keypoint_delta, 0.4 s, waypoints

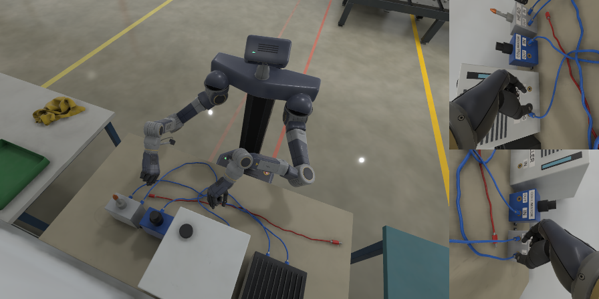R -320 933 486, -51 81 -29, 47 -2 -88, 16, tips 15 25 124, 15 68 125, 7 43 74, -10 40 66, -22 39 59. L 8 920 365, 11 85 -51, 97 3 25, 16, tips 15 -25 124, 15 -69 126, 6 -44 74, -10 -40 66, -21 -39 59. Base. Camera 1058, 3 81 58, 100 -4 0

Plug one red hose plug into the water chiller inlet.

R525502481504505524490505527t500500500i500500500m500500500r500500500l500500500 L628498461533507540535508514t500500500i500501500m500500499r500500500l500500499 B500500500
